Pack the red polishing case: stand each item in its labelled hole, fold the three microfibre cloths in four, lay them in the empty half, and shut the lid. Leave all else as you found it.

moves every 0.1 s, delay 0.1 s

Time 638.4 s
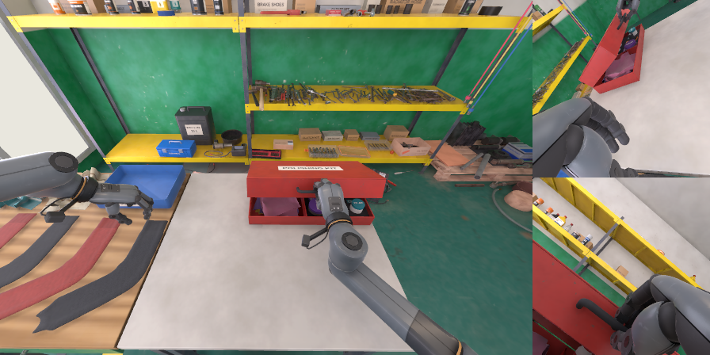C542 R539621362497562579497421562000t517541622i524557624m506556624r486543556e598617241 L402623340500600500417500444030t517477624i526430624m506430624r487460567e376537249 E500542

R501517490503500501500e498502489
R501518490503500501500e499500491
R502518491503500500500
R502518492503500500500
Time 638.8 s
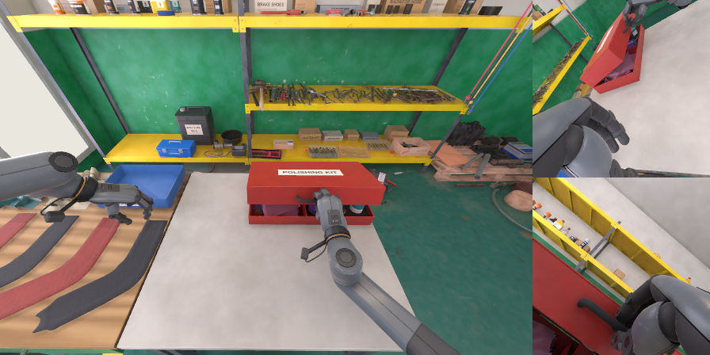C542 R539629359497557582498418557000t516542622i524557624m506556624r486543556e598617237 L402623340500600500417500444030t517477624i526430624m506430624r487460567e376537249 E500542

R501518493503500500500
R502518493503500500500
R502517494503500501500
R502516495503500501500
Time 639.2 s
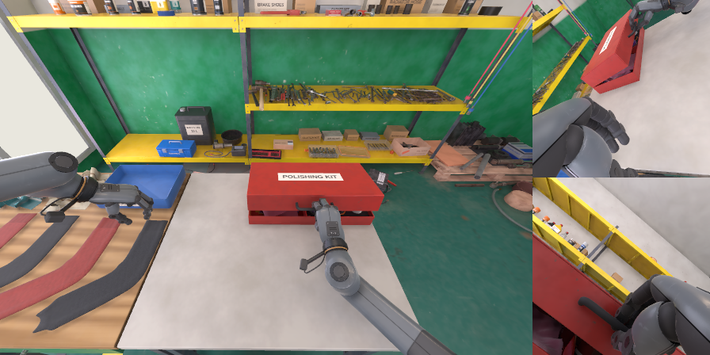C542 R539635357497553585498415553000t516542622i524557624m506555624r486543556e599617237 L402623340500600500417500444030t517477624i526430624m506430624r487460567e376537249 E500542

R502513496502501500500
R502511497501501500500t500506498
R501508497501500500500
R501505498t501506498
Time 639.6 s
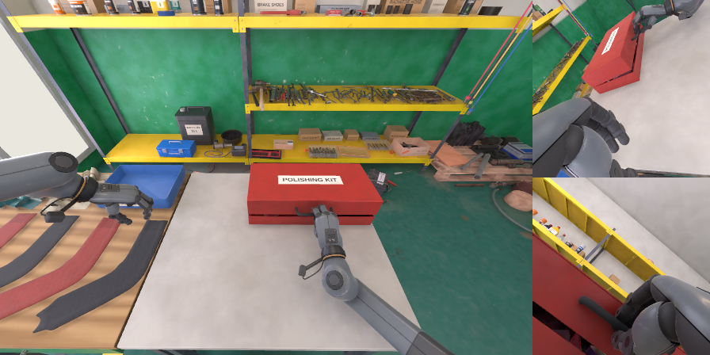C542 R539640356497551586498414551000t516543622i524557624m506555624r486543556e599617238 L402623340500600500417500444030t517477624i526430624m506430624r487460567e376537249 E500542

hold
Rt501505498
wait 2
R501502498
R501503498
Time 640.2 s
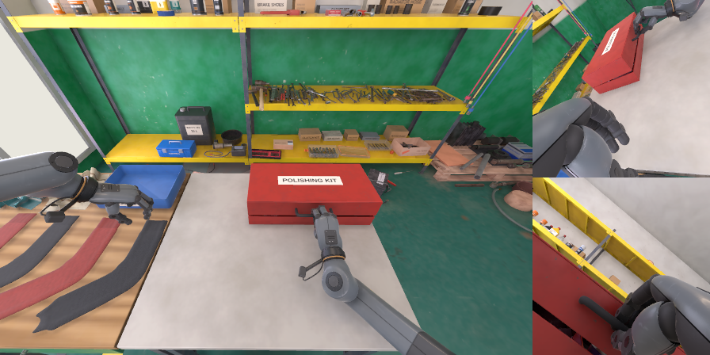C542 R539641356497551586498414551000t517542622i524557624m506555623r486543556e599617238 L402623340500600500417500444030t517477624i526430624m506430624r487460567e376537249 E500542

R501504498501500500500
R501504498
R501505498t500506498
R501504498
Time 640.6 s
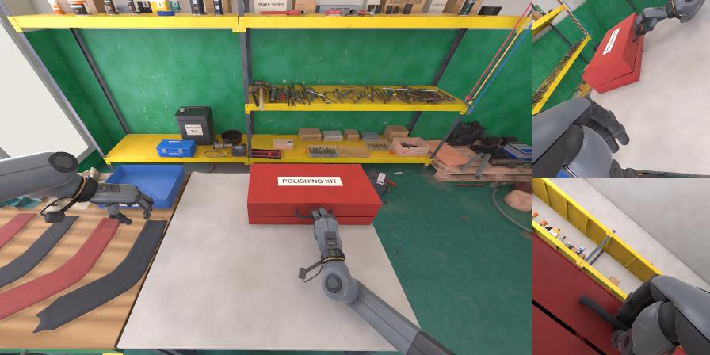C542 R539642355497550587498413550000t517542622i524557624m506555623r486543556e599617238 L402623340500600500417500444030t517477624i526430624m506430624r487460567e376537249 E500542

R501504498501501500500
hold
R501502499t500505498
hold
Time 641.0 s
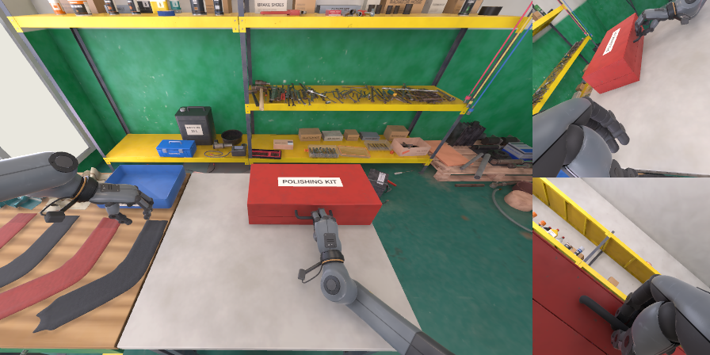C542 R539643356497548587498413548000t517543622i524558624m506555624r486543556e599617239 L402623340500600500417500444030t517477624i526430624m506430624r487460567e376537249 E500542

hold
R501502499t500503499m500498499
Rt500501500i500499500m500499500
Rt500499500i500501500m500501500
Rt500498500i500501500m500501500
R501502499t500498500i500502500m500502500
Rt500497500i500502500m500502500
Rt500493501i501506500m500507500r500499502
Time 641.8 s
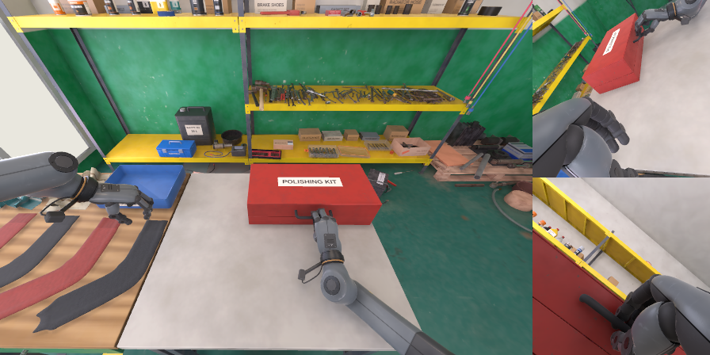C542 R539643355497549587498413549002t517541622i525560624m506558624r486543556e599617239 L402623340500600500417500444030t517477624i526430624m506430624r487460567e376537249 E500542

Rt500487501i501512500m500512499r500499505
Rt500487501i501510500m500511500r500499506
Rt500491501i500504501m500505501r500499505
Rt500495501i500499501r500499505
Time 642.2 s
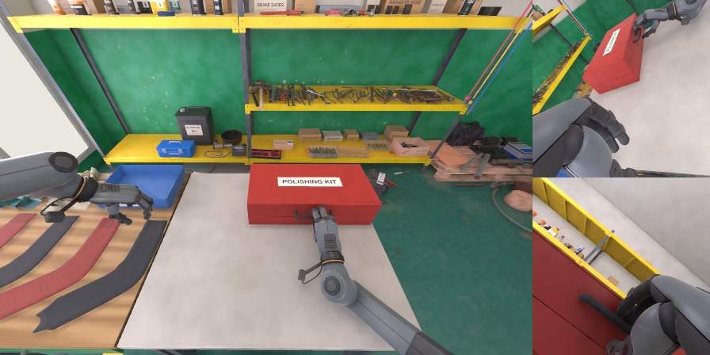C542 R539643355497549587498413549026t517527623i526571624m506570624r487542562e599617239 L402623340500600500417500444030t517477624i526430624m506430624r487460567e376537249 E500542

Rr500499504
Rr500499503
hold
Rr500500501
R500500499
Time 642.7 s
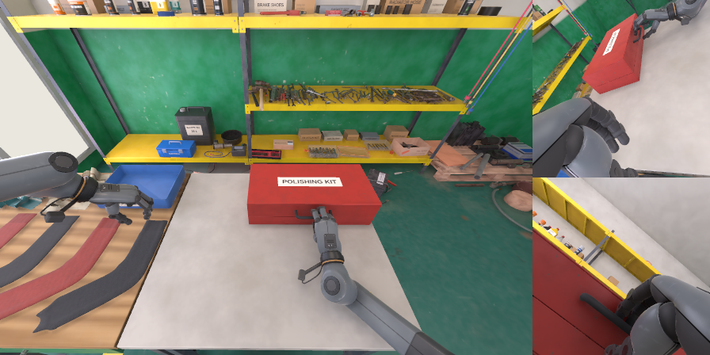C542 R539643355497549587498413549028t517525624i526569625m506569625r487540567e599617239 L402623340500600500417500444030t517477624i526430624m506430624r487460567e376537249 E500542

hold
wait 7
R500501500
hold
hold
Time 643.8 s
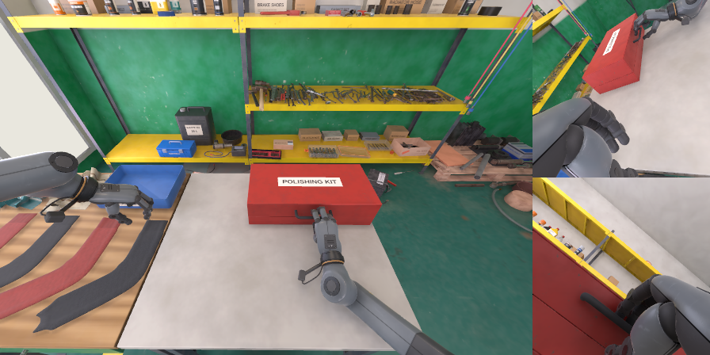C542 R539644355497549587498413549028t517525624i526569625m506569625r487540567e599617239 L402623340500600500417500444030t517477624i526430624m506430624r487460567e376537249 E500542

hold
R500498496 L501499498
R500495492 L503499496500499500500
R500491485 L505498492500497500500
R501488477499500500500 L507496488500496500500
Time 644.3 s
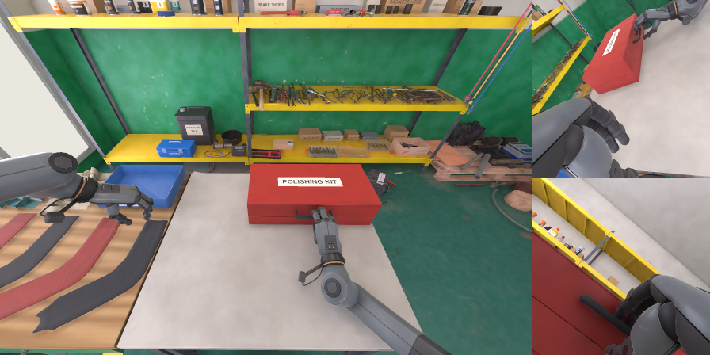C542 R539642353497549587498413549028t517525624i526569625m506569625r487540567e600616235 L403623339500600500418500443030t517477624i526430624m506430624r487460567e376536247 E500542

R503484473497499500500 L509495485500496500500
R505481472494498500500 L511495483500496500500
R507480475491498500500 L511495482500495500500
R508481478488498500500 L511495483500495500500
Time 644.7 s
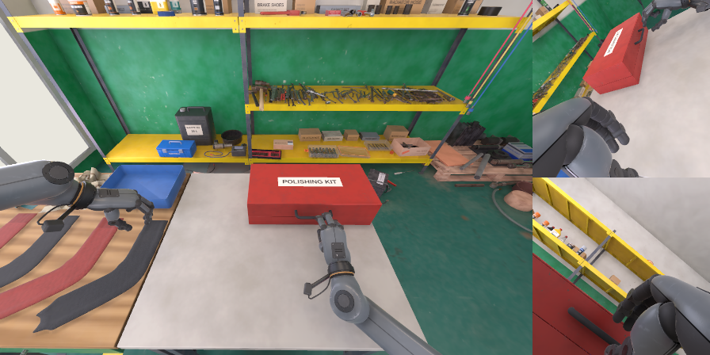C542 R541635341496555583497417555028t517525624i526569625m506569625r487540567e605610224 L408621333500600500422500438030t517477624i526430624m506430624r487460567e377533240 E500542

R509481479488498499500 L511495483500495500500
R509480479488498499500 L511496483500495500500
R509480480488498499500e518473486 L511496483500495499500
R509482480488498499500e522467493 L511495484500495499500
